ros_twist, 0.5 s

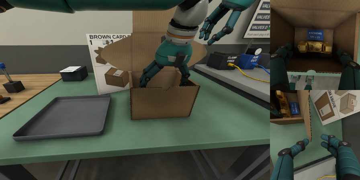R 626 -249 250, 31 27 -91, 94 3 33, 32, tips 0 -25 146, 12 24 147, -12 24 147. L 501 -74 110, 34 4 -94, 13 -99 0, 123, tips 0 70 146, 12 -69 146, -12 -69 147. Base. Head 3 29. Camera 199 4 254, 88 4 -48, 5 -100 0

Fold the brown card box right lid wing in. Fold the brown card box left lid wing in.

right_twist: {linear: {x: -0.001, y: 0.002, z: 0.000}, angular: {x: 0.00, y: 0.00, z: 0.00}}
right_gripper: {position: 0.031}
right_thumb: {thumb_x: 0.000, thumb_y: 0.000, thumb_z: 0.000}
right_index: {index_x: 0.000, index_y: 0.000, index_z: 0.000}
right_middle: {middle_x: 0.000, middle_y: 0.000, middle_z: 0.000}
left_twist: {linear: {x: -0.030, y: 0.008, z: 0.102}, angular: {x: 0.11, y: -0.05, z: -0.45}}
left_gripper: {position: 0.094}
left_thumb: {thumb_x: 0.000, thumb_y: -0.029, thumb_z: 0.000}
left_index: {index_x: 0.000, index_y: 0.034, index_z: 0.000}
left_middle: {middle_x: 0.000, middle_y: 0.033, middle_z: 0.000}
cmd_vel: {linear: {x: 0.000, y: 0.000}, angular: {z: 0.000}}
head: {pan: 0.00, tilt: 0.00}
